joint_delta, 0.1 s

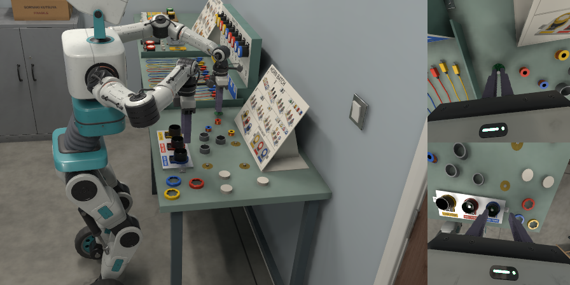R joints 129 77 -115 132 104 -94 61, 316 -312 132, 0 0 -100, -14 -99 0, 60. L joints 102 4 -120 56 -63 74 -143, 575 56 36, 0 0 -100, -14 -99 0, 10. Torso joints 343. Base. Camera -80 -1683 937, 30 81 -50, 95 -32 5

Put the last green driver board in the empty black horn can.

R500500500500500500500500 L542503501527523519514490
